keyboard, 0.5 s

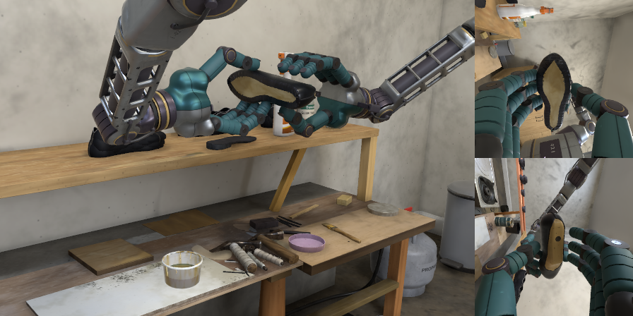R 134 122 1191, -75 -16 -64, 18 -98 3, 68, tips 0 -49 231, 37 48 234, 0 48 234, -37 48 234. L 35 117 1211, 77 -15 61, -6 -98 -16, 76, tips 0 53 231, 37 -48 234, 0 -51 234, -37 -39 235. Camera 587, 1 23 97, 100 -3 0

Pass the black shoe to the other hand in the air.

R> a14 f4 s11 z2 thumb 0 -2 1 index 0 0 1 middle 0 0 1 ring 0 0 1 L> x14
